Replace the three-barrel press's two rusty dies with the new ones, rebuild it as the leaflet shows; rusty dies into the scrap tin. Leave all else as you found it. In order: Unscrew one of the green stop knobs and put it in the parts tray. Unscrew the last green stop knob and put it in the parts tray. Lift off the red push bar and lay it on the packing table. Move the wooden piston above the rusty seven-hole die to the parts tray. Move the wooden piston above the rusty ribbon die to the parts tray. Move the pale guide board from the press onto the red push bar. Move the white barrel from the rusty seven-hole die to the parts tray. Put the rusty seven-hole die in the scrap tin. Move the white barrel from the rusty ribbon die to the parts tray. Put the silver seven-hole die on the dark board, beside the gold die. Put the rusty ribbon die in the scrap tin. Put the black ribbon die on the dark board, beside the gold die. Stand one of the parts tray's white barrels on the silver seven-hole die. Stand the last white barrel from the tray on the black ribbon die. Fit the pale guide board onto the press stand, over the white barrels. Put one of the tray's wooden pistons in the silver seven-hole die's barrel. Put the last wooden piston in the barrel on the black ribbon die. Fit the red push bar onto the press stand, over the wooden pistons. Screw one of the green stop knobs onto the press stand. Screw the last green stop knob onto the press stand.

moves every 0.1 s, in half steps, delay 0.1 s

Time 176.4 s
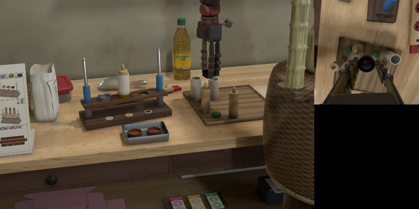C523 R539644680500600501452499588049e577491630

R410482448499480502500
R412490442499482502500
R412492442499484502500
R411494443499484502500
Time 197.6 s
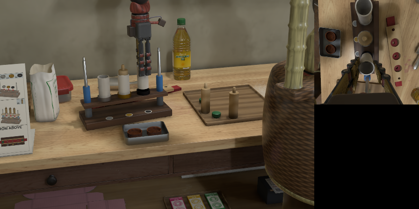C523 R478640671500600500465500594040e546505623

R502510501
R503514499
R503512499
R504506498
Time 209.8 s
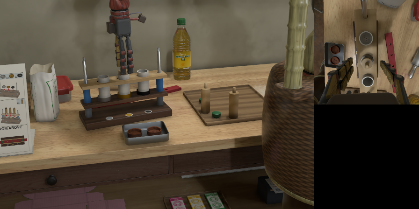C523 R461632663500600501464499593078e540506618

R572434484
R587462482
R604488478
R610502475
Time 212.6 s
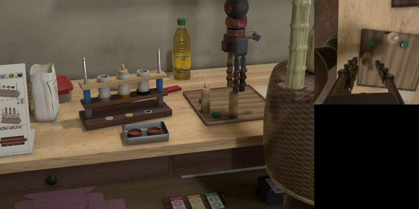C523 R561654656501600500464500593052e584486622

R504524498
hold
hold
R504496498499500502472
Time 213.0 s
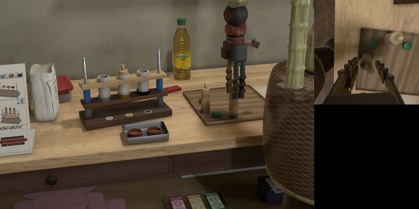C523 R561658656500600500464500593052e581491626

hold
hold
hold
hold
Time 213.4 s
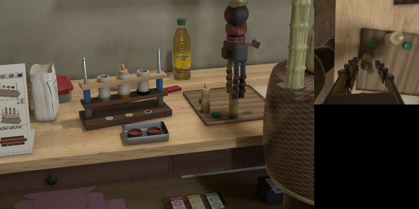C523 R561658656500600500464500593049e582491626

hold
hold
hold
hold
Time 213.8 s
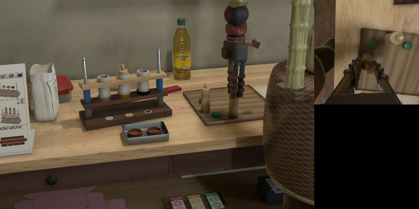C523 R561658656500600500464500593033e582491626

hold
hold
hold
R500478500
R494458498
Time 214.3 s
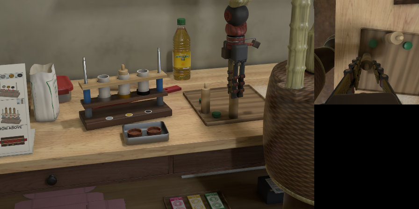C523 R561658656500600500464500593032e582491626

R472438499
R450430497
R427426496
R413432495
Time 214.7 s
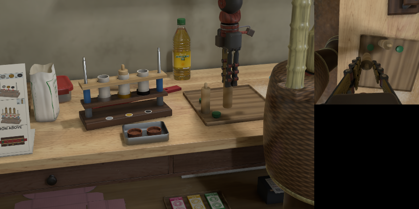C523 R554645655500600500464500593032e583484619

R406438495
R404444494
R403450493
R402454494
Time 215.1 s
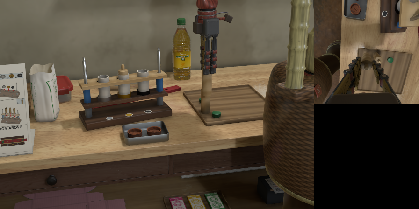C523 R533633654500600500464500593032e579479612

R399456495
R399456495
R400454493
R402450494
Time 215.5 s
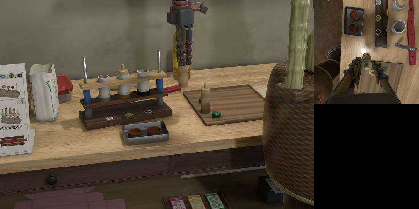C523 R512625653500600500464500593032e571480609

R404446491
R408444489
R406444488502500501500
R404450491
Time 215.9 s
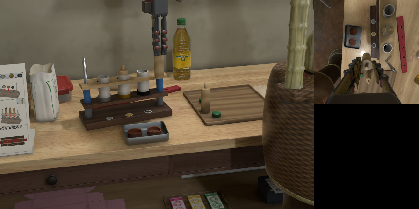C523 R491614651500600500464500593032e564481607

R400462498
R396476507
R395490516
R396500519
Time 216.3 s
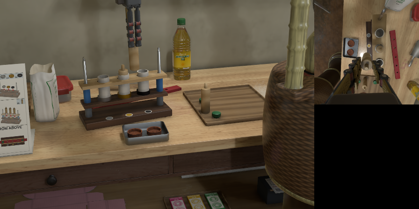C523 R469607651501600500464500593032e553487607

R399508521
R408512522
R430514517
R455512512
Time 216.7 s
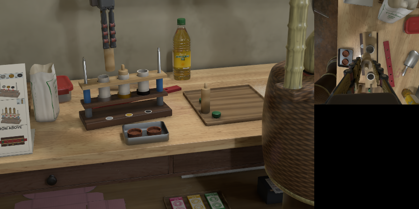C523 R450609655501600500464501593032e538502612

R480510506
R499506502
R504502500
hold
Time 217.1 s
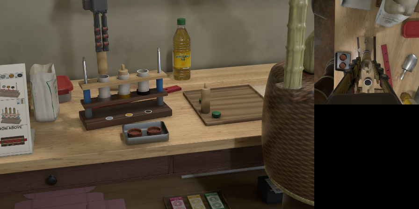C523 R443613657500600500464500593032e534508613

hold
hold
R504506498
R505518496
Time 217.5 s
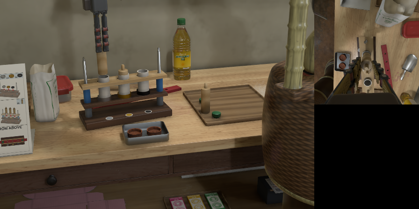C523 R443613657500600500464500593032e533508614

R505528496
R504532498
R503546499
R503558499
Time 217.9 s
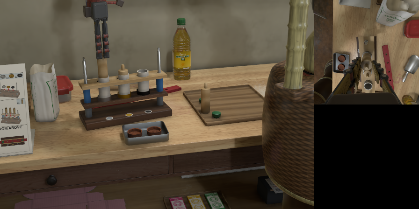C523 R443620657500600500464500593032e532511614

R504566498
R504562498
R506548499
R506530499500500500516
